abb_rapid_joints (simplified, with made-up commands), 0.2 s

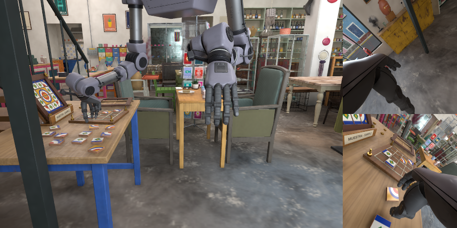R joints -12 8 88 -11 -108 148, 212 -405 846, -1 0 -100, -86 -51 1, 57, tips 15 10 124, 24 82 125, 5 82 125, -11 40 66, -27 38 59. L joints -33 -1 133 -20 -67 32, 279 320 1005, 0 0 -100, -86 -50 0, 96, tips 15 12 123, 26 -105 124, 5 -106 125, -16 -106 122, -40 -102 103. Torso joints 641. Base. Camera 783 589 1162, -75 -61 -27, -63 78 -1
T_ROB_R: MoveAbsJ [-12.2,8.4,88.4,-10.7,-108.4,147.9], v10, fine, tool0;
T_ROB_R: g_MoveTo 57.1;
T_ROB_R: Set_thumb [14.5,10.3,124.3];
T_ROB_R: Set_index [23.7,82.4,125.2];
T_ROB_R: Set_middle [5.0,82.4,125.1];
T_ROB_R: Set_ring [-11.3,40.1,66.0];
T_ROB_R: Set_little [-27.1,37.8,59.2];
T_ROB_L: MoveAbsJ [-33.4,-0.7,132.9,-19.5,-67.4,32.0], v10, fine, tool0;
T_ROB_L: g_MoveTo 96.0;
T_ROB_L: Set_thumb [15.0,12.0,123.1];
T_ROB_L: Set_index [25.9,-105.5,124.4];
T_ROB_L: Set_middle [5.0,-106.2,125.3];
T_ROB_L: Set_ring [-16.1,-106.3,121.7];
T_ROB_L: Set_little [-39.7,-102.0,103.2];
Set_torso [640.5];
Set_base [0.0,0.0,0.0];

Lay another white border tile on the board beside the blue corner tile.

T_ROB_R: MoveAbsJ [-4.7,3.3,78.3,-15.9,-105.6,147.9], v300, fine, tool0;
T_ROB_R: g_MoveTo 57.2;
T_ROB_R: Set_thumb [14.6,10.5,124.3];
T_ROB_R: Set_index [23.5,82.4,125.2];
T_ROB_R: Set_middle [5.0,82.6,125.1];
T_ROB_R: Set_ring [-11.5,40.1,65.3];
T_ROB_R: Set_little [-27.4,37.7,58.7];
T_ROB_L: MoveAbsJ [-33.4,-0.6,132.9,-19.3,-67.5,32.1], v10, fine, tool0;
T_ROB_L: Set_index [25.9,-105.4,124.4];
Set_base [-0.1,0.0,0.0];
